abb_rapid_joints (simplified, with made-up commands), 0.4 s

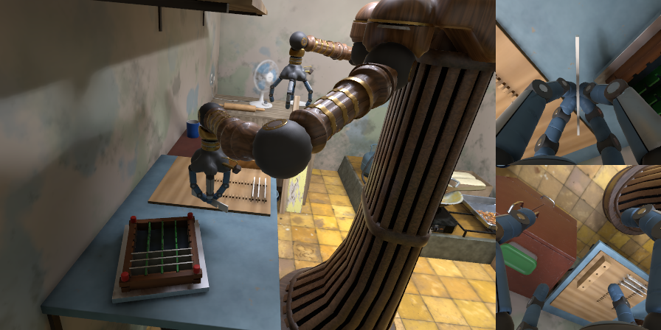R joints 98 83 -86 146 90 -98 -42, 372 -413 297, 0 0 -100, 0 100 0, 157, tips 0 -89 179, 89 0 179, 0 88 179, -88 0 179. L joints 65 75 -107 120 69 -83 -10, 546 283 104, 0 0 -100, -36 93 0, 6, tips 0 13 178, 14 -1 178, 1 -13 178, -12 1 178. Torso joints 457. Base. Camera 262 1150 665, 17 -89 -43, -97 -22 8
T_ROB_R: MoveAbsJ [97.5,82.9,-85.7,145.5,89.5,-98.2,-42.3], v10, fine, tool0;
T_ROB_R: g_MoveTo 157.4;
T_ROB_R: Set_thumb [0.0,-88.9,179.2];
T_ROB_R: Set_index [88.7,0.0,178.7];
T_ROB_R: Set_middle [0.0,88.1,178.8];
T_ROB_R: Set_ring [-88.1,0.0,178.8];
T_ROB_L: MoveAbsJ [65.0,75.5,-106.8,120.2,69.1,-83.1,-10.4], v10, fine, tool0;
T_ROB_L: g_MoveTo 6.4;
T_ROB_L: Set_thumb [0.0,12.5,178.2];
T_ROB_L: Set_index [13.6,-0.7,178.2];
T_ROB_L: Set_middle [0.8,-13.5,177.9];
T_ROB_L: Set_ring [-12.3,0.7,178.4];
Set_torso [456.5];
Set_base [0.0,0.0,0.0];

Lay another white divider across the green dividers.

T_ROB_R: MoveAbsJ [97.4,82.8,-85.9,145.5,89.3,-98.2,-42.2], v10, fine, tool0;
T_ROB_R: g_MoveTo 157.5;
T_ROB_R: Set_thumb [0.0,-89.3,179.6];
T_ROB_R: Set_index [89.1,0.0,178.7];
T_ROB_R: Set_middle [0.0,88.4,178.7];
T_ROB_R: Set_ring [-88.4,0.0,178.7];
T_ROB_L: MoveAbsJ [72.3,75.0,-103.6,110.6,71.2,-83.3,-0.3], v400, fine, tool0;
T_ROB_L: g_MoveTo 0.0;
T_ROB_L: Set_thumb [0.0,5.2,174.1];
T_ROB_L: Set_index [2.6,2.3,172.2];
T_ROB_L: Set_middle [-1.2,-3.5,171.9];
T_ROB_L: Set_ring [-1.9,-0.1,172.6];
Set_torso [457.8];
